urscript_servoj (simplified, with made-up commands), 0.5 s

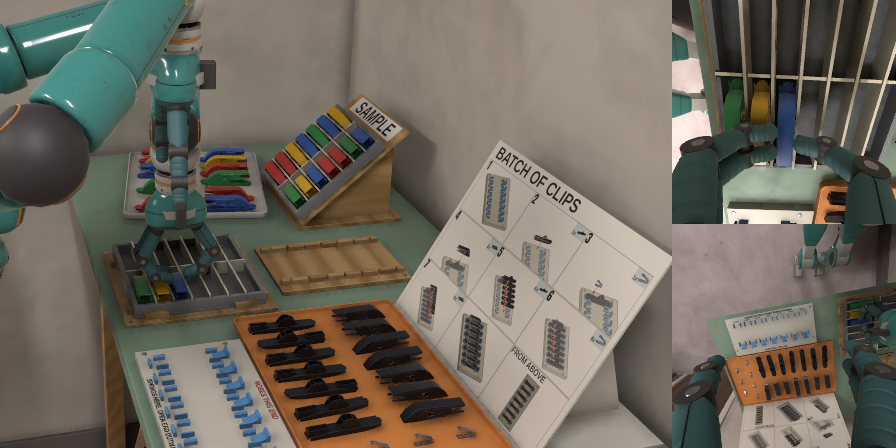R joints 130 88 -62 114 124 -112 -26, 382 -255 1112, 0 0 -100, 0 100 0, 126, tips 0 -75 146, 12 74 147, -12 74 147. L joints 128 43 -98 115 -81 68 102, 398 10 839, 0 0 -100, 99 13 0, 15, tips 0 18 130, 12 -14 131, -12 -14 131. Torso joints 390. Base. Camera 313 -1398 1545, 21 89 -40, 98 -20 5
right: servoj([2.2721, 1.5343, -1.0757, 1.9849, 2.1714, -1.9587, -0.4461])
right: rq_move(0)
right: set_thumb([0.000, -0.075, 0.146])
right: set_index([0.012, 0.074, 0.147])
right: set_middle([-0.012, 0.074, 0.147])
left: servoj([2.2363, 0.7558, -1.7093, 2.0002, -1.4161, 1.1793, 1.7844])
left: rq_move(225)
left: set_thumb([0.000, 0.018, 0.130])
left: set_index([0.012, -0.014, 0.131])
left: set_middle([-0.012, -0.014, 0.131])
set_torso([0.390])
set_base([0.000, 0.000, 0.0000])

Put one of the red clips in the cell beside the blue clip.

left: servoj([2.2377, 0.7572, -1.7076, 2.0008, -1.4141, 1.1811, 1.7838])
left: rq_move(213)
left: set_thumb([0.000, 0.019, 0.130])
left: set_index([0.012, -0.018, 0.131])
left: set_middle([-0.012, -0.018, 0.131])
